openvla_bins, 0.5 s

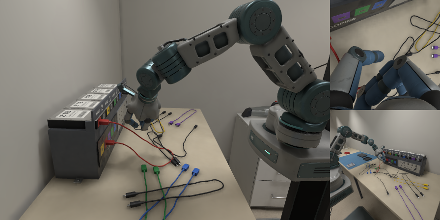R -92 51 767, -23 58 78, 93 -11 35, 13, tips 0 -16 157, -23 0 95, 0 16 158, 16 0 125. Base. Camera 434, 3 -94 -33

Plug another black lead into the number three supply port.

135 139 163 118 193 150 20 128 128 128 128 128 128 128 128 128 128 128 128 128 128 128
